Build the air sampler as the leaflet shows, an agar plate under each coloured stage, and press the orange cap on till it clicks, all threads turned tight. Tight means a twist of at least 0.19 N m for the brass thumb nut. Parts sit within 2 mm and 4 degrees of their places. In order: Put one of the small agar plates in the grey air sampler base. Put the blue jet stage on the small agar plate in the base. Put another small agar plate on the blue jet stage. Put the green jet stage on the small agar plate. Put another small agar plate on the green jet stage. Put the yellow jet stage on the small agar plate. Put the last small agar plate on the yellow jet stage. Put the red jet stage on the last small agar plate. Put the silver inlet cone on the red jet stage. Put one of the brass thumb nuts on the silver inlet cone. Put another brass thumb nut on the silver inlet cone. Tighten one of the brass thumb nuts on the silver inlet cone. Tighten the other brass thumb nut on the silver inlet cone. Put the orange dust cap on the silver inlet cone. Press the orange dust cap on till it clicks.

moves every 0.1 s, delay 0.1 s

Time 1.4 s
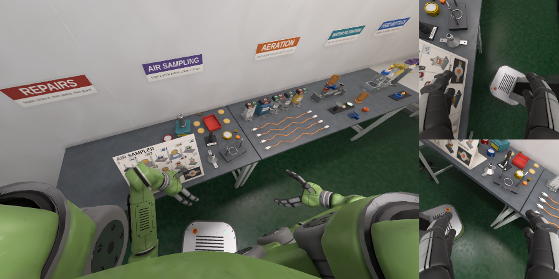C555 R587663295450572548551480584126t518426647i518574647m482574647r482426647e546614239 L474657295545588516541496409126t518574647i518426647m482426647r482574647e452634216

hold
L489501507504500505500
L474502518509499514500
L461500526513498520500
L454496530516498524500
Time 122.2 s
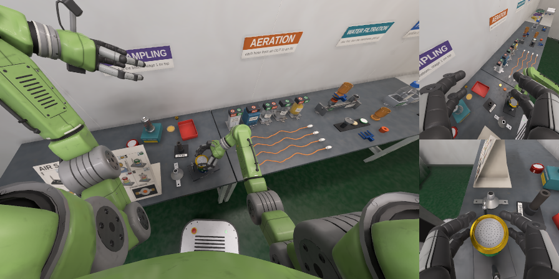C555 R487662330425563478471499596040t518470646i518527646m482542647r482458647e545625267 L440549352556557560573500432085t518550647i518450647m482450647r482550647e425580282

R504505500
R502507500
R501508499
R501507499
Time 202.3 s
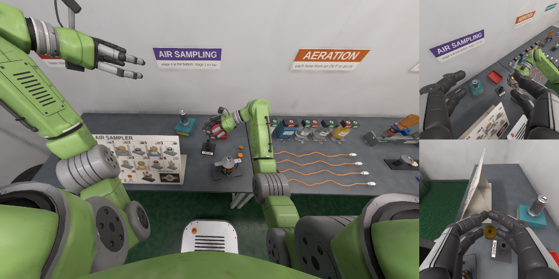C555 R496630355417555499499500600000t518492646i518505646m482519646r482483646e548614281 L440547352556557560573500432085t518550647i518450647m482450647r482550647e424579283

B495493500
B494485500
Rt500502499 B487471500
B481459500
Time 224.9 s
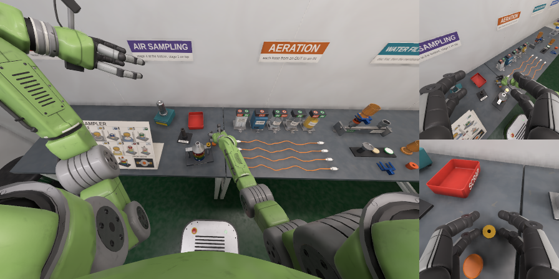C555 R510688392479564574596500528029t518477647i518523647m482525646r482476646e541628273 L440547352556557560573500432085t518550647i518450647m482450647r482550647e425579282

Rt500506500i500494500m500496500r500505500
Rt500506500i500494500m500496500r500505500
Rt500506500i500494500m500496500r500505500
Rt500506500i500494500m500496500r500505500
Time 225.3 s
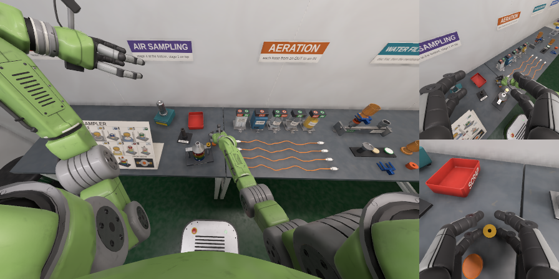C555 R510689392479563574596500528016t518484647i518516647m482521646r482481647e541628273 L440547352556557560573500432085t518550647i518450647m482450647r482550647e425579282

R501500499t500505500i500494500m500501500r500501500
Rt500505500i500494500m500501500r500499500
Rt500505500i500494500
Rt500505500i500494500
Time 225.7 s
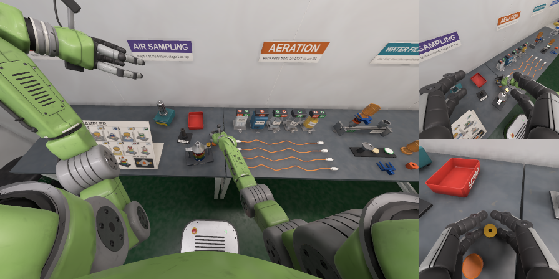C555 R510689392479563574596500528003t518491647i518510647m482521647r482481647e541628273 L440547352556557560573500432085t518550647i518450647m482450647r482550647e425579282

Rt500503499i500496498m500495499r500506499
Rt500504498i500493497m500492498r500509498
R500495499t500503500i500497499m500495500r500502500
R500488499500499500500t500504499i500494498m500496499r500504498
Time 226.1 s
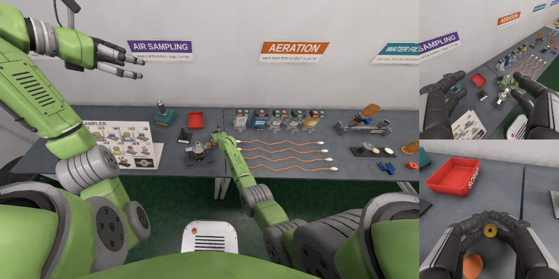C555 R510689392479564574596500528000t518494646i518507647m482520647r482483647e541628273 L440547352556557560573500432085t518550647i518450647m482450647r482550647e425579282

R500478499501496501500i500493498m500495499r500505498
R500469499500492500500t500504498i500493497m500495498
R497462498500488500500
R493456498500484500500
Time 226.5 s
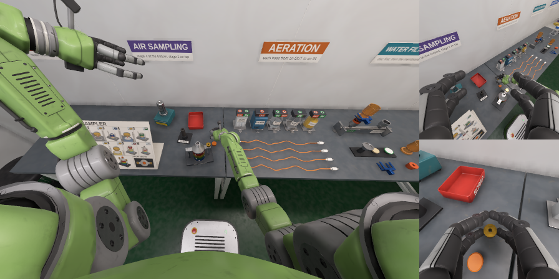C555 R509678392473563572594500535000t518494647i518506647m482520647r482483647e542627272 L440547352556557560573500432085t518550647i518450647m482450647r482550647e425579282

R491457497500481500500e504493508
R487460496500480500500e503492512
R484464495500480500500t500503498i500494497e502490515
R481467494500480501500e500488517
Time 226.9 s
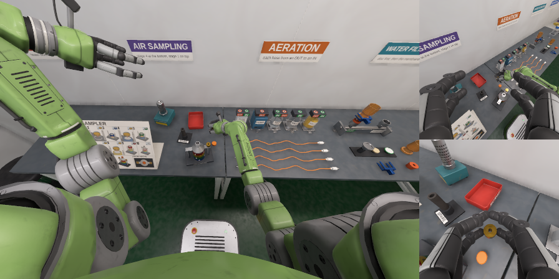C555 R503661391455563563581499559000t518494647i518506647m482520647r482483647e543624274 L440547352556557560573500432085t518550647i518450647m482450647r482550647e425578282

R479473492499480501500i500495497e499488518
R477477490500480500500
R476481487500480500500t500503498i500495498
R475485485499480500500i500495498
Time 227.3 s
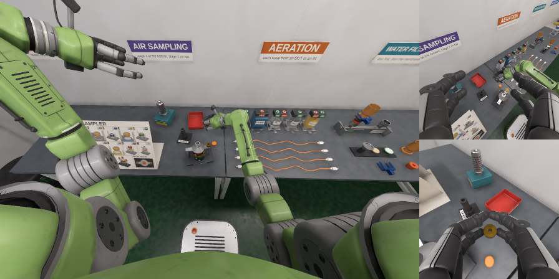C555 R493651387439563547560499580000t518494646i518506646m482520647r482483647e543620280 L440547352556557560573500432085t518550647i518450647m482450647r482550647e425578282

R475489483499480500500
R475493480500480501500
R476496477500480501500
R477498474500480500500
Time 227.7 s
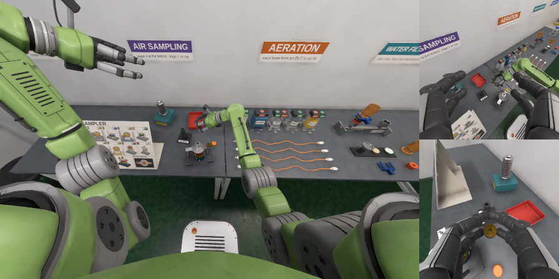C555 R482647378427563527535500594000t518494646i518506646m482520647r482483647e541616285 L440547351556557560573500432085t518550647i518450647m482450647r482550647e425578282

R478499470500480500500
R480501466499480500500t500502499i500496498
R482502464499481500500
R484504461500482500500
